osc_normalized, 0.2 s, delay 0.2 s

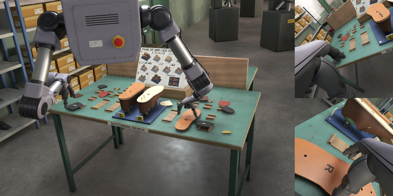R 367 -399 32, 0 1 -100, 55 84 1, 96, tips 15 -11 123, 26 105 125, 5 105 125, -11 40 66, -27 38 59. L 306 289 220, 16 0 -99, -97 18 -16, 96, tips 15 10 124, 25 -100 126, 5 -104 126, -11 -40 66, -27 -37 59. Base. Camera -1172 -121 837, 92 -2 -40, -5 -100 -7

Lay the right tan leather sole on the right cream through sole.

[0.004, 0.001, -0.030, 0.000, 0.000, 0.000, -1.00, 0.000, 0.000, 0.000, 0.000, 0.000, 0.000, 0.000, 0.000, 0.000, 0.000, 0.000, 0.000, 0.000, 0.000, 0.000, 0.000, 0.000, 0.000, 0.000, 0.000, 0.000, -1.00, 0.000, 0.000, 0.000, 0.000, 0.000, 0.000, 0.000, 0.000, 0.000, 0.000, 0.000, 0.000, 0.000, 0.000, 0.000, 0.000, 0.000, 0.000]
